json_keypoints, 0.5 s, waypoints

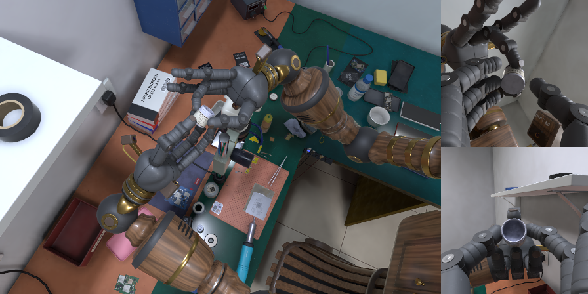R 598 -110 496, 35 89 31, 92 -38 6, 22, tips 0 -21 144, 23 83 144, 0 19 146, -23 89 140. L 609 -84 485, -34 -79 51, 15 49 86, 32, tips 0 27 145, 23 -23 147, 0 -23 147, -23 -23 147. Camera 490 107 954, 12 -34 -93, -91 -42 4
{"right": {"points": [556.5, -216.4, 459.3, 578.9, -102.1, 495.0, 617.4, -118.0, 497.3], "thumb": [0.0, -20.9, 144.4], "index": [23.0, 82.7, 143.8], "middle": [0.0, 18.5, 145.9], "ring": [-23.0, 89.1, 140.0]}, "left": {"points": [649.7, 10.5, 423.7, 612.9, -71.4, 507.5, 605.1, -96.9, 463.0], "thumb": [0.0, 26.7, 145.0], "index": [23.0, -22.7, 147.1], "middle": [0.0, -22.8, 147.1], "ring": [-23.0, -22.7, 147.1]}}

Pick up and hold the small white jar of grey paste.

{"right": {"points": [556.7, -216.2, 459.3, 585.9, -104.7, 495.4, 610.9, -115.0, 496.9], "thumb": [0.0, -13.2, 141.9], "index": [23.0, 87.6, 140.2], "middle": [0.0, 7.2, 142.3], "ring": [-23.0, 89.0, 140.2]}, "left": {"points": [647.9, 5.9, 426.2, 609.5, -81.7, 500.1, 605.1, -95.8, 475.4], "thumb": [0.0, 11.1, 141.1], "index": [23.0, -12.2, 145.1], "middle": [0.0, -11.6, 144.3], "ring": [-23.0, -12.2, 145.1]}}
